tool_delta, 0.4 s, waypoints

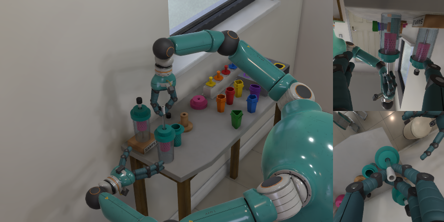R -56 943 1306, -5 99 -9, -91 -8 -40, 0, tips 0 -8 145, 12 13 147, -12 -1 144. L -130 1073 1200, 63 -1 78, -78 0 63, 126, tips 0 76 145, 12 -74 147, -12 -74 147. Base. Camera 1972, -3 59 81, 100 5 0

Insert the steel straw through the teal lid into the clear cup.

R501500507501499500500t500513494i500482492m500494497 L500500500501501500500t500500499i500499500m500500500 B500500500
